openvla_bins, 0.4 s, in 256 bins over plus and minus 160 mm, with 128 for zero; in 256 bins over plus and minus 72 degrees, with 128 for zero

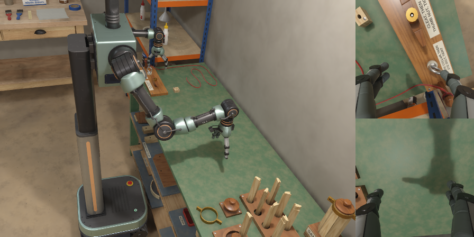R 218 137 1630, -9 78 62, -28 -62 73, 126, tips 0 -75 146, 12 74 147, -12 74 147. L -143 -376 2269, -7 77 63, -98 -16 9, 106, tips 0 62 146, 12 -61 147, -12 -61 147. Base. Camera 1246, 9 -78 -62

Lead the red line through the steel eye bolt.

128 128 128 128 128 128 255 128 128 128 128 128 128 128 128 128 199 143 119 133 109 103 160 128 122 128 128 140 126 128 141 125 128 128 128
